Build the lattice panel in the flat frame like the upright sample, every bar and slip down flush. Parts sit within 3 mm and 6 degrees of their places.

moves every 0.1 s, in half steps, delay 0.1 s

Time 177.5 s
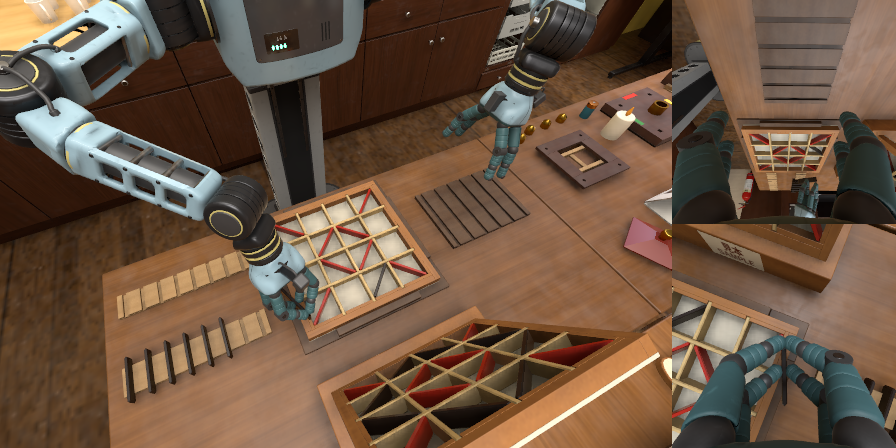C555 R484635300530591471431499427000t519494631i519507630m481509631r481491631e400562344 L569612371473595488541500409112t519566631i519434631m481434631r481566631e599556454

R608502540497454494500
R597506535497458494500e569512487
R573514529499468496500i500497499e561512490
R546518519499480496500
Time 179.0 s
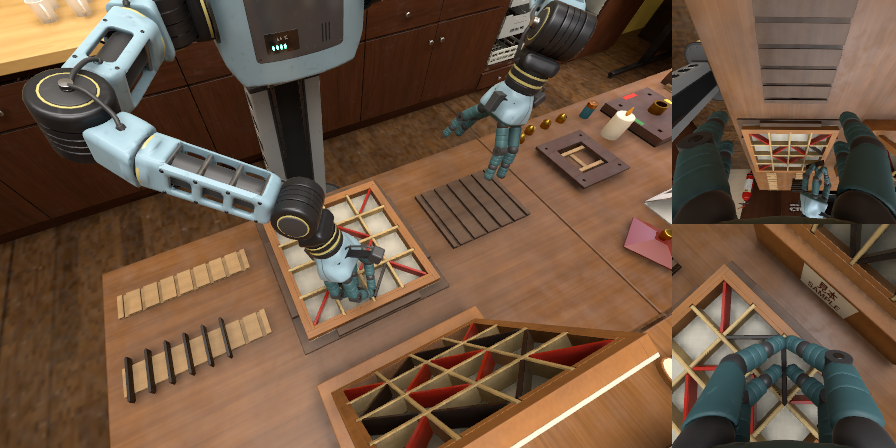C555 R511638310543589484465500406000t519494631i519508631m481509631r481491631e417565340 L569612371473595488541500409112t519566631i519434631m481434631r481566631e599557454

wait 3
R498502502
R496506503
R496512503498500500500
R496514501
R498514502
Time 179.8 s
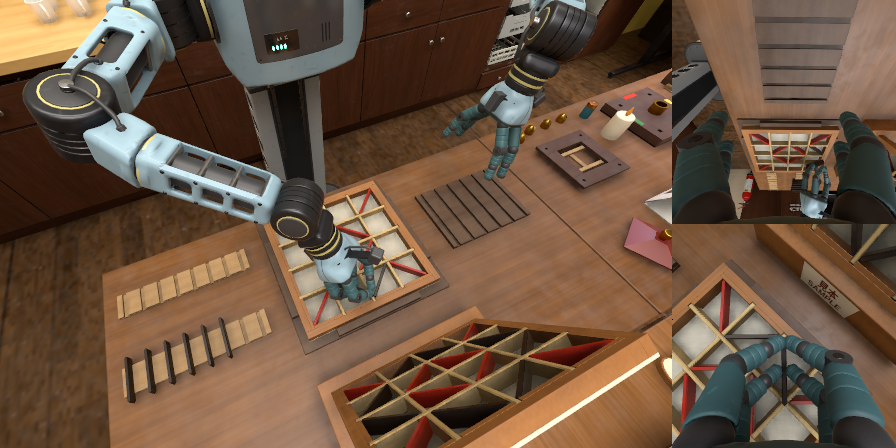C555 R511638310543589484465500406000t519494631i519508631m481509631r481491631e417565340 L569612371473595488541500409112t519566631i519434631m481434631r481566631e599557454

R498512502
R494508503
R492504503500502500500
R492506503500502502500
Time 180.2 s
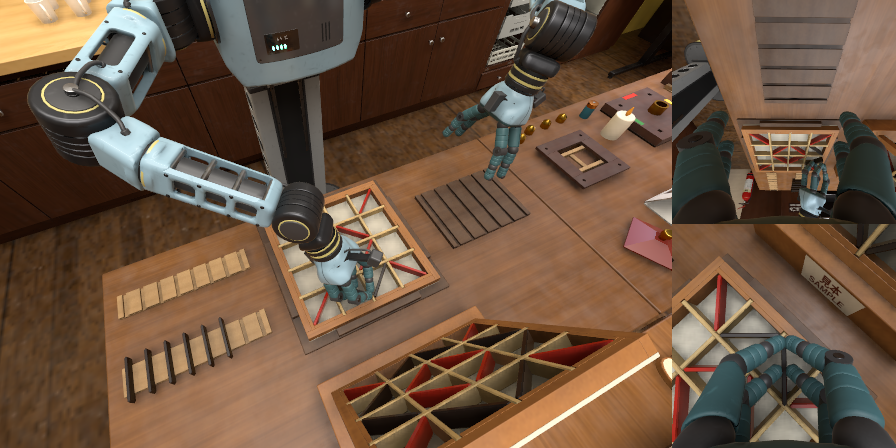C555 R511641310543589483465499406000t519494631i519508631m481509631r481491631e417566340 L569612371473595488541500409112t519566631i519434631m481434631r481566631e599557454

R496508503501500504500
R500512500503500506500
R500512500503500508500
R500512500503500508500
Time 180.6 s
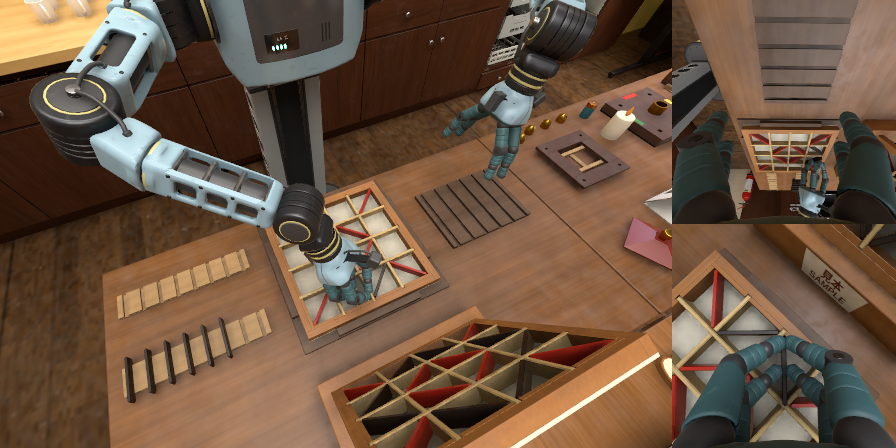C555 R510643310541590484465499406000t519494631i519508631m481509631r481491631e418567340 L569612371473595488542500409112t519566631i519434631m481434631r481566631e599557454

R500512502
R500514502501500506500
R500510500501500506500
hold
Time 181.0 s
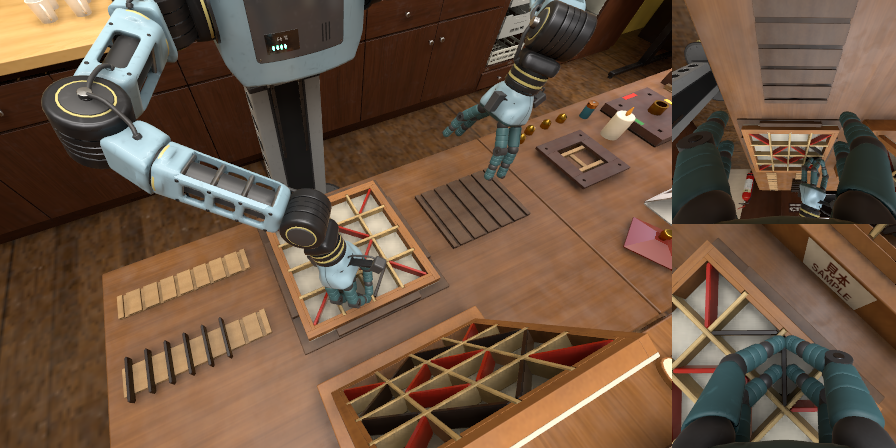C555 R510645310538591485465500407000t519494631i519508631m481509631r481491631e421568340 L569612371473595488541500409112t519566631i519434631m481434631r481566631e599557454

hold
hold
hold
Rt500501499i500498499m500495498r500504498
R498498502t500496500i500502500m500500499r500500499
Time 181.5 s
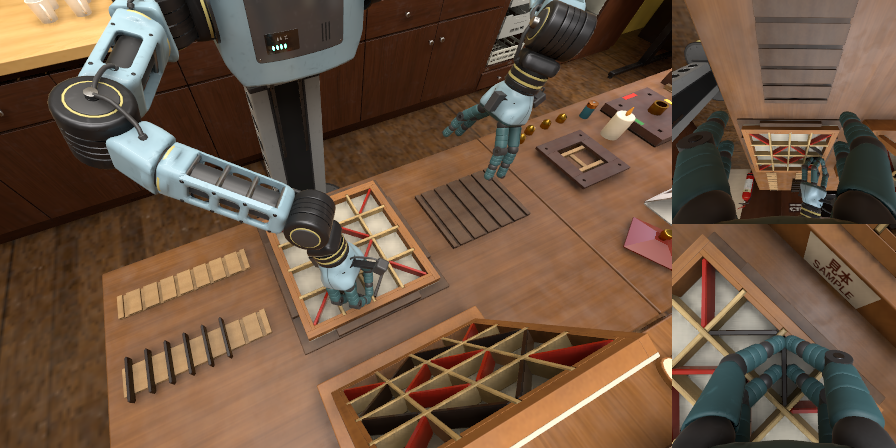C555 R511646310536592486465499406000t519494631i519508631m481509631r481491631e422568340 L569612371473595488541500409112t519566631i519434631m481434631r481566631e599557454

R498486502t500491500i500507500m500504499r500495500
R496472501t500491501i500508501m500506500r500494501
R481456495500506498500m500506500r500494500
R459450486500514498500m500504500r500497500
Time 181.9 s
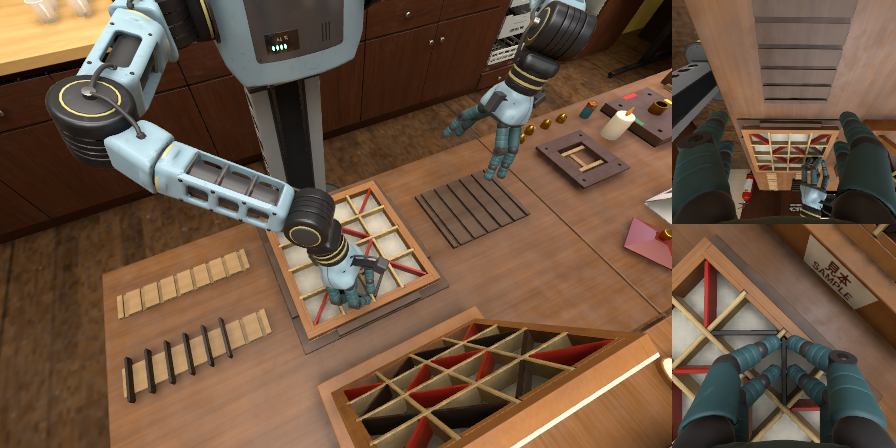C555 R510644310536592486465499406009t519487631i519512631m481512631r481488631e422567340 L569612371473595488541500409112t519566631i519434631m481434631r481566631e599557454

R425460475500526500500t500499500i500501500
R397478466500536500500
R380492458502544500500
R374498457502546500500e418486521
